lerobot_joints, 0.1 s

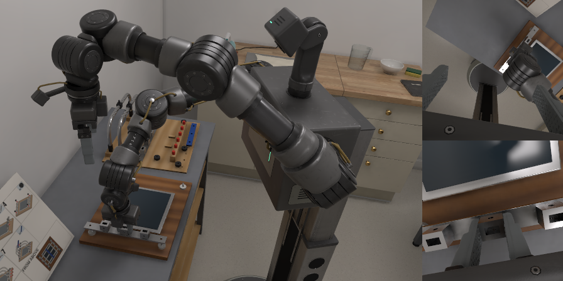R joints 85 -9 -120 58 -72 11 92, 543 -45 73, -7 -16 -98, -93 38 0, 28. L joints 135 -12 -146 48 -83 74 131, 594 98 538, 0 0 -100, 0 -100 0, 110. Torso joints 870. Base. Camera 502 821 1054, -21 -79 -58, -98 21 7
{"right_j1.pos": 84.7, "right_j2.pos": -9.3, "right_j3.pos": -120.1, "right_j4.pos": 58.4, "right_j5.pos": -72.1, "right_j6.pos": 10.7, "right_j7.pos": 91.9, "right_grip.pos": 25, "left_j1.pos": 135.2, "left_j2.pos": -12.2, "left_j3.pos": -145.7, "left_j4.pos": 48.2, "left_j5.pos": -82.7, "left_j6.pos": 74.0, "left_j7.pos": 130.5, "left_grip.pos": 100, "t1.pos": 869.7, "forward.pos": 0.0, "left.pos": 0.0, "turn_left.pos": 0.0}

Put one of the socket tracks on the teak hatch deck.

{"right_j1.pos": 84.6, "right_j2.pos": -9.2, "right_j3.pos": -120.1, "right_j4.pos": 58.6, "right_j5.pos": -72.0, "right_j6.pos": 10.5, "right_j7.pos": 92.0, "right_grip.pos": 0, "left_j1.pos": 135.2, "left_j2.pos": -12.2, "left_j3.pos": -145.6, "left_j4.pos": 48.2, "left_j5.pos": -82.8, "left_j6.pos": 73.9, "left_j7.pos": 130.5, "left_grip.pos": 100, "t1.pos": 869.7, "forward.pos": 0.0, "left.pos": 0.0, "turn_left.pos": 0.0}
